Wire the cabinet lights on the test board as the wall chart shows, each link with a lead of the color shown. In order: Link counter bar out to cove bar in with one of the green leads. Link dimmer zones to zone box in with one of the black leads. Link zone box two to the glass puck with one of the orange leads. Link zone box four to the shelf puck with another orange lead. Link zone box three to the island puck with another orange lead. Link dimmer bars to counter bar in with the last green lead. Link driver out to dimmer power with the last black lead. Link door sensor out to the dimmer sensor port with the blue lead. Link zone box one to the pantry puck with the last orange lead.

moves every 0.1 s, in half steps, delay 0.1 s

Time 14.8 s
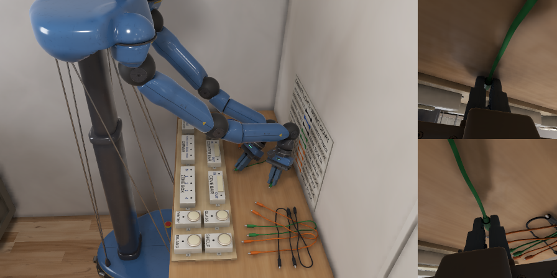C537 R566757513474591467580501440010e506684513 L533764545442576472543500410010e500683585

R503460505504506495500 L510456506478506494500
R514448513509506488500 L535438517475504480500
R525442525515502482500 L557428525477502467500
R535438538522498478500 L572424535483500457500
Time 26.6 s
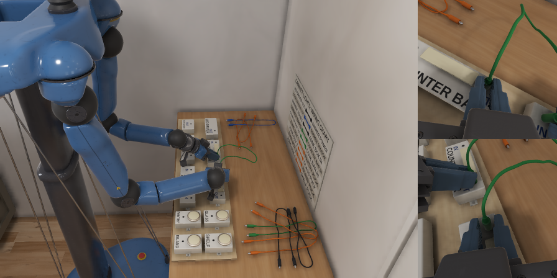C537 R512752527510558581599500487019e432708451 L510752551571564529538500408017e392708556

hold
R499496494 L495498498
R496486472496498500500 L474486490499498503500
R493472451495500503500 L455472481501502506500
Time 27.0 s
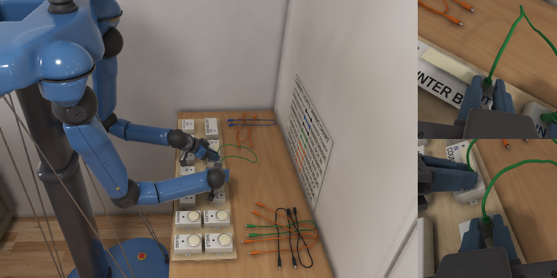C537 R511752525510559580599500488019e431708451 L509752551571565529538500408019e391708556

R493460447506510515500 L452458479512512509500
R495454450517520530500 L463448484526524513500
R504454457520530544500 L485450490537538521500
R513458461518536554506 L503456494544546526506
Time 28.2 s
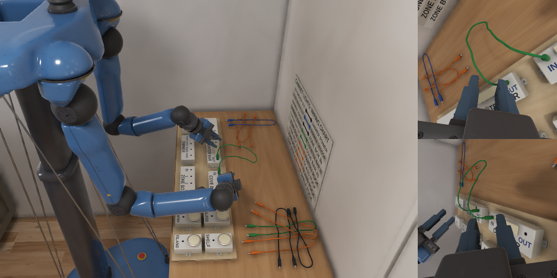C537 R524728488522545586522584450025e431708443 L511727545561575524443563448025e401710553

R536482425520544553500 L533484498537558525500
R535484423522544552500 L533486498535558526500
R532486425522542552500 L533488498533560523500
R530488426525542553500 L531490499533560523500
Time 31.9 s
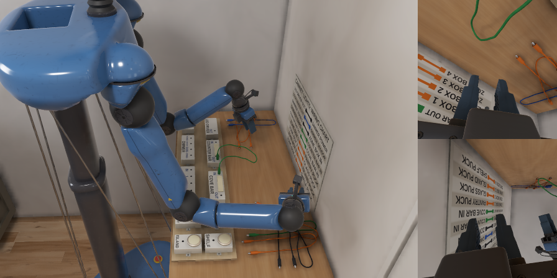C537 R578721467532540586405521525025e482704434 L547722560536592513449508585025e456705548

R510534510487486514500
R517554518483486519500
R522574527479490521500
R524588530475494521500
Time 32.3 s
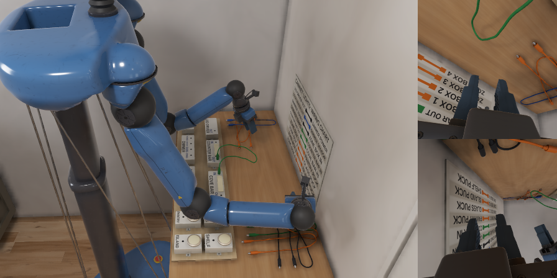C537 R581731470519551584402512514025e490701434 L547722560536593513449508585025e456705548

R523594529471496518500
R517588527469498515500
R511578524472498511500
R505560518479498507500
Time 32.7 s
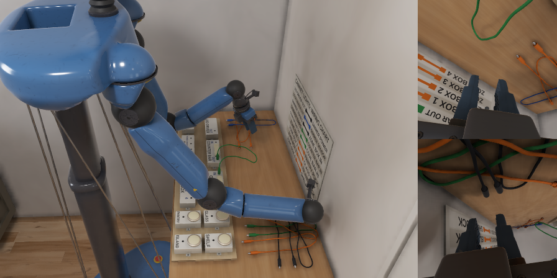C537 R585751477508570571400502510025e501695438 L547722560536593513449508585025e456705548

R502540512484500504500
R501520506489500501500
hold
hold
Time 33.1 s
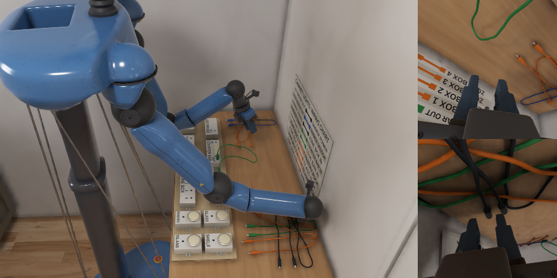C537 R586759479505576564400499509025e506691441 L547722560536593513449508585025e456705548

hold
R502510503500502500494
R503520510501504497500
R502520515
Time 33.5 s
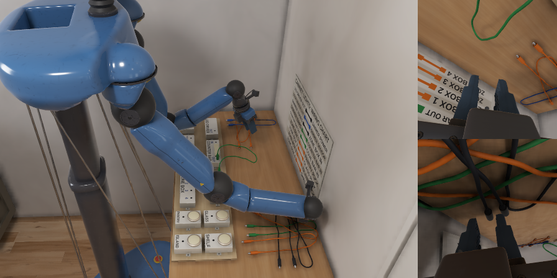C537 R586761479506577564400500510025e506691441 L547722560536593513449508585025e456705548

R500518516500500500500
R502512512
R502508508
R500504504
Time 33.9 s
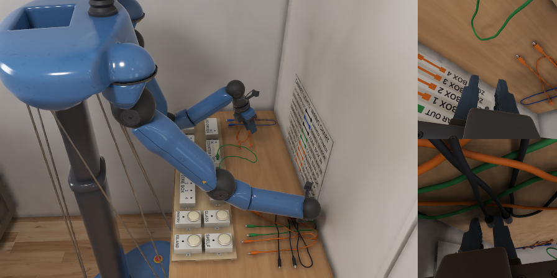C537 R587764482507577564400500510019e508690442 L547722560536593513449508585025e456705548

R499502503500500500481
hold
hold
hold
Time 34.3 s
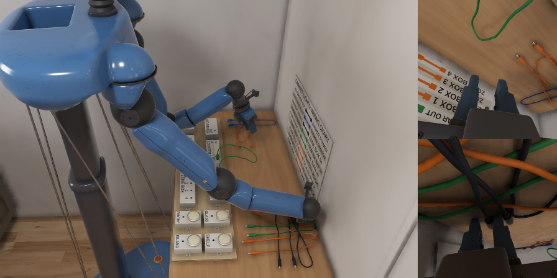C537 R587764483507577564401500510019e509689443 L547722560536593513449508585025e456705548

R500502500
hold
hold
hold
hold
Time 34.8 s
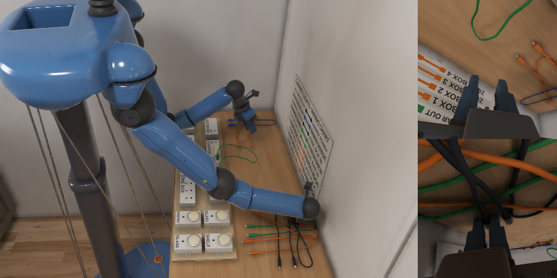C537 R587764483506577564400500510010e509689443 L547722560536593513449508585025e456705548

hold
hold
hold
hold
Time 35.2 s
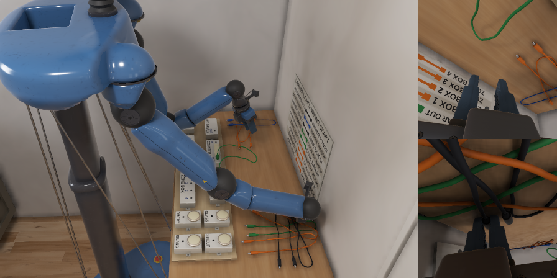C537 R587764483506576564400500510010e509689443 L547722560536593513449508585025e456705548

R501472497506490485500
R501438490509478470500
R498404480509468458500
R495382471509462449500
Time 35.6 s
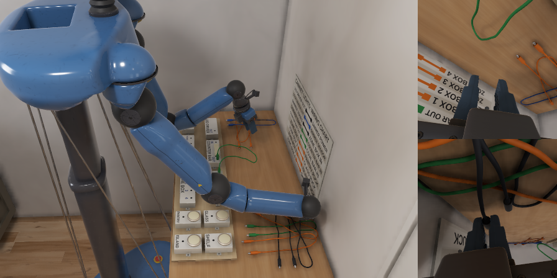C537 R587755481510573568401515499010e504693441 L547722560536593513449508585025e456705548

R500370459501462444500
R508364452493464442500
R513372449487470443500
R513380449484476447500
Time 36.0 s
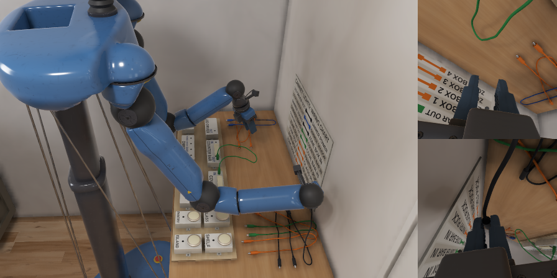C537 R588727472521567571420553473010e497698438 L547722560536593513449508585025e456705548

R510394453484480454500
R506406458485484460500
R503418464485486465500
R501430470485490469500
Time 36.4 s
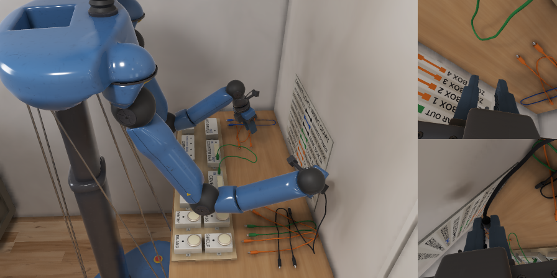C537 R590705462535566566446572456010e497697434 L547722560536593513449508585025e456705548

R501436470486492471500
R500436470484492472500
R500436470484494472500
R498438471485494474500
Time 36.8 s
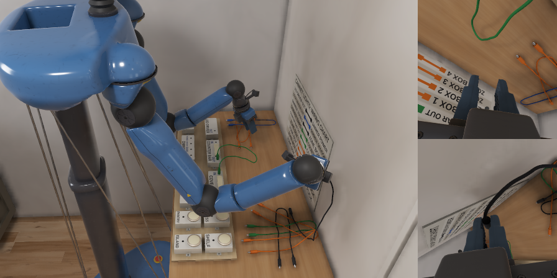C537 R590692456544565562464576446010e498697432 L547722560536593513449508585025e456705548

R496438472483494473500
R495436471481496474500
R495436471481496474500
R493438472483496473500
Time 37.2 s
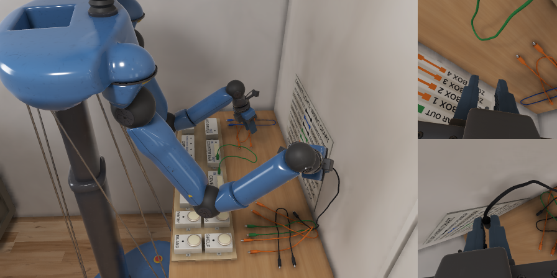C537 R589676449556562555484573433010e500695430 L547722560536593513449508585025e456705548

R492438473481496474500
R492438473480498472500
R490438474480498472500
R488438475479498475500
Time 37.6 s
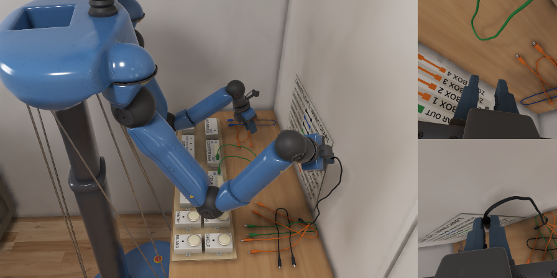C537 R587663443568557547500564423010e501694428 L547722560536593513449508585025e456705548

R487440477479500475500
R487442477479500475500
R487442477477500476500
R486442478477500476500
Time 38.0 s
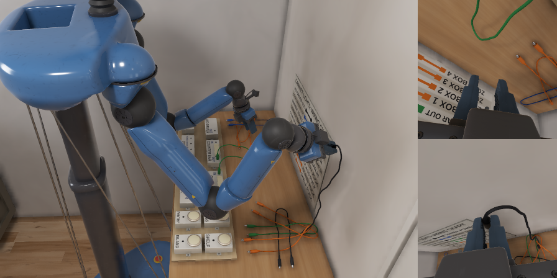C537 R585649437578550539512549414010e504692425 L547722560536593513449508585025e456705548

R485442481476502474500
R486444483477502476500
R487444484476502477500
R488446486476502477500
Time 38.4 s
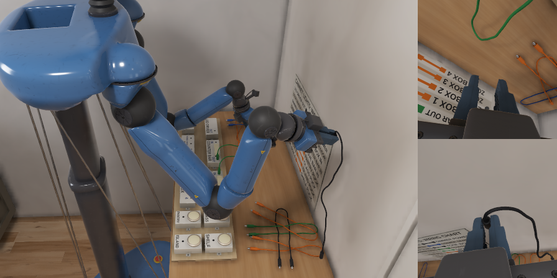C537 R581637433586541530518530406010e506689423 L547722560536593513449508585025e456705548

R490446490476500477500
R491446491476500477500
R493452495478502480500
R496460500480502484500
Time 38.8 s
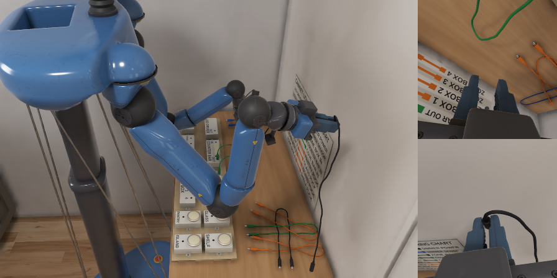C537 R579625431593530523521508403010e510686422 L547722560536593513449508585025e456705548

R497476502488500491500
hold
R500500500499500498500
hold
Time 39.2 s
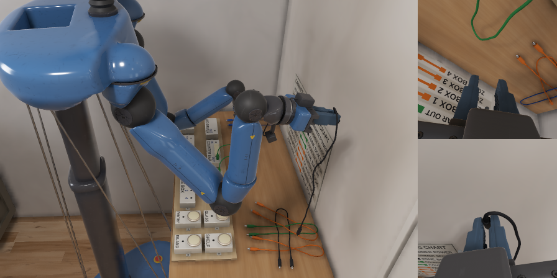C537 R579621431594526520521500402010e512684422 L547722560536593513449508585025e456705548

hold
hold
hold
hold
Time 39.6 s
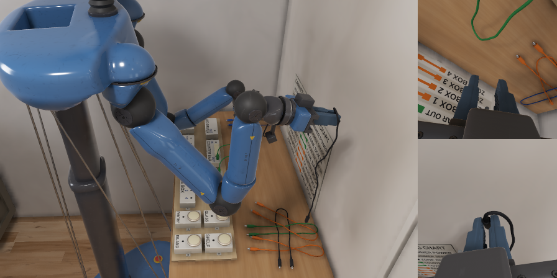C537 R579621431595526520521499402010e511685423 L547722560536593513449508585025e456705548

hold
hold
hold
hold
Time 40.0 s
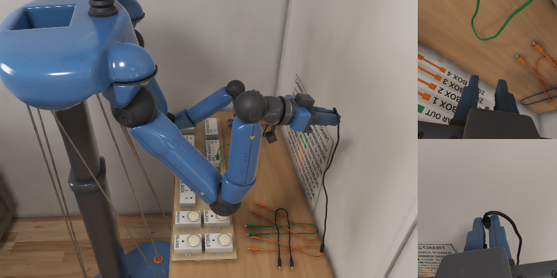C537 R579621431595526520521499402010e511685423 L547722560536593513449508585025e456705548

hold
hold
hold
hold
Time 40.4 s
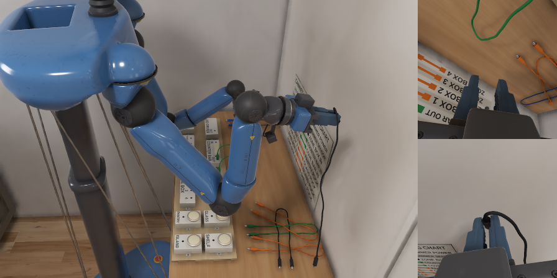C537 R579621431595526520521499402010e511685423 L547722560536593513449508585025e456705548

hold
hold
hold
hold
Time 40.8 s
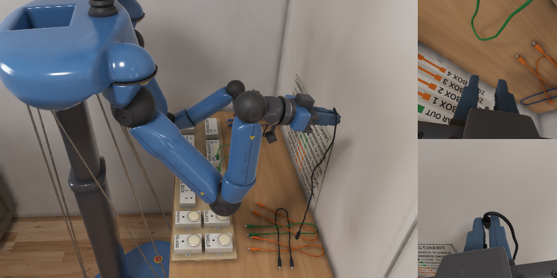C537 R579621431595526520521499402010e511685423 L547722560536593513449508585025e456705548

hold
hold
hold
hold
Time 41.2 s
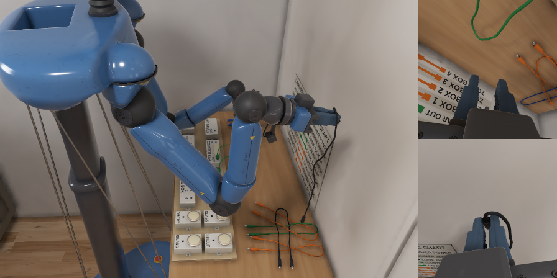C537 R579621431595526520521499402010e511685423 L547722560536593513449508585025e456705548

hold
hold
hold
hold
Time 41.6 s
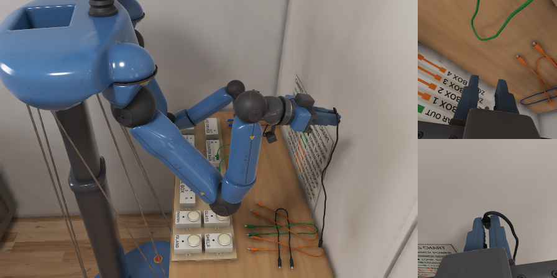C537 R579621431595526520521499402010e511685423 L547722560536593513449508585025e456705548

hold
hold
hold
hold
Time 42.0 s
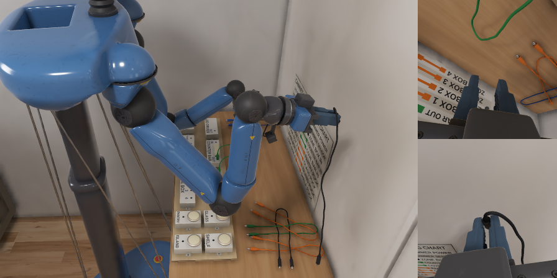C537 R579621431595526520521499402010e511685423 L547722560536593513449508585025e456705548

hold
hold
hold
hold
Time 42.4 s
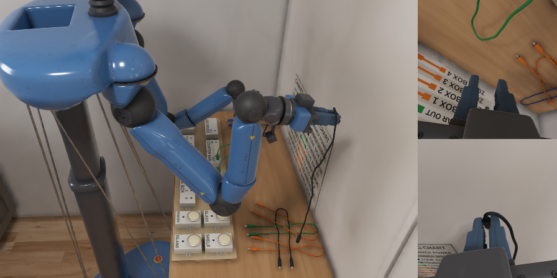C537 R579621431595526520521499402010e511685423 L547722560536593513449508585025e456705548

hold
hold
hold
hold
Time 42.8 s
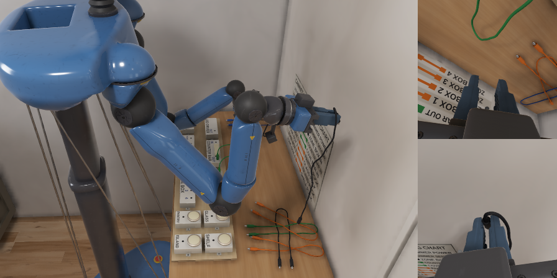C537 R579621431595526520521499402010e511685423 L547722560536593513449508585025e456705548

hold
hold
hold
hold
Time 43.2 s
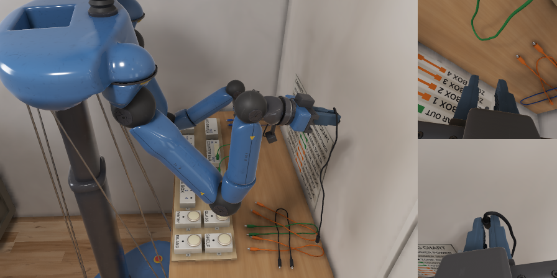C537 R579621431595526520521499402010e511685423 L547722560536593513449508585025e456705548

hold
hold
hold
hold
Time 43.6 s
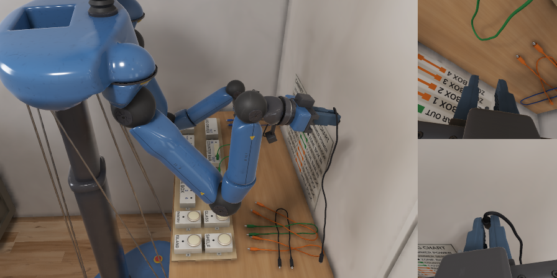C537 R579621431595526520521499402010e511685423 L547722560536593513449508585025e456705548

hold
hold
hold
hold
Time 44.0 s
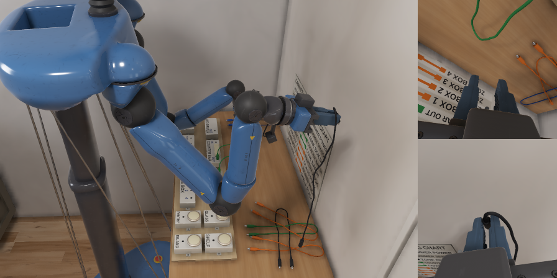C537 R579621431595526520521499402010e511685423 L547722560536593513449508585025e456705548

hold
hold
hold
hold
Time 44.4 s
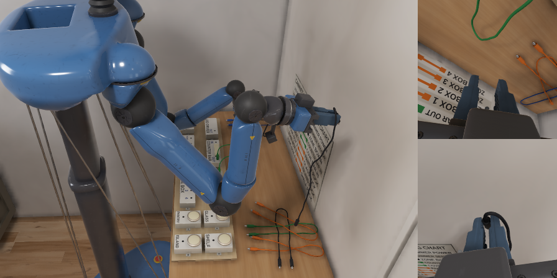C537 R579621431595526520521499402010e511685423 L547722560536593513449508585025e456705548

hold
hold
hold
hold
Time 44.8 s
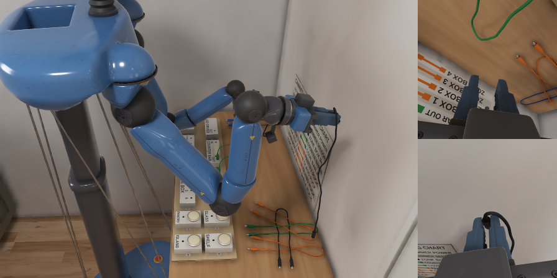C537 R579621431595526520521499402010e511685423 L547722560536593513449508585025e456705548

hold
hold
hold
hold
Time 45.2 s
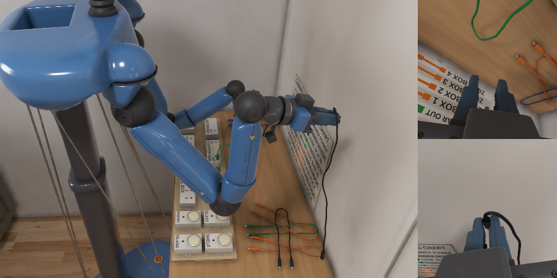C537 R579621431595526520521499402010e511685423 L547722560536593513449508585025e456705548

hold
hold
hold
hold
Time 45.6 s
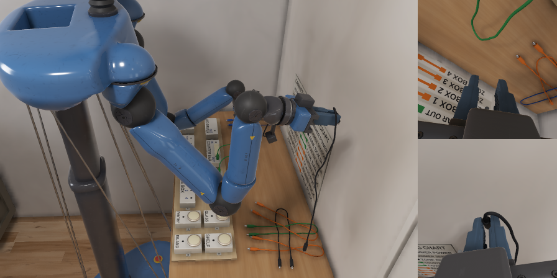C537 R579621431595526520521499402010e511685423 L547722560536593513449508585025e456705548

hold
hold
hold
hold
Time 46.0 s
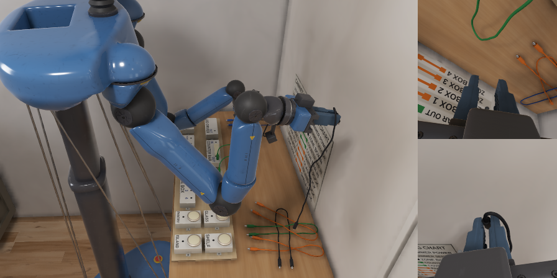C537 R579621431595526520521499402010e511685423 L547722560536593513449508585025e456705548

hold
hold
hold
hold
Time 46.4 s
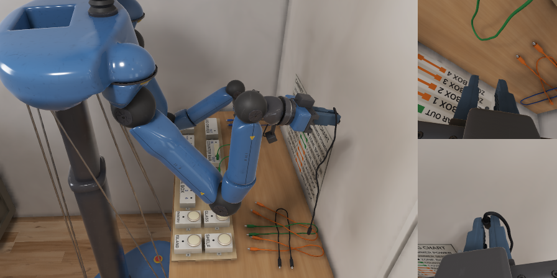C537 R579621431595526520521499402010e511685423 L547722560536593513449508585025e456705548

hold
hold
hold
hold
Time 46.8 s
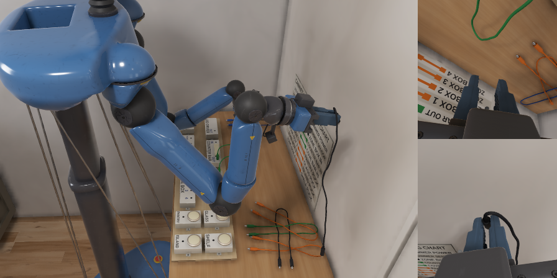C537 R579621431595526520521499402010e511685423 L547722560536593513449508585025e456705548

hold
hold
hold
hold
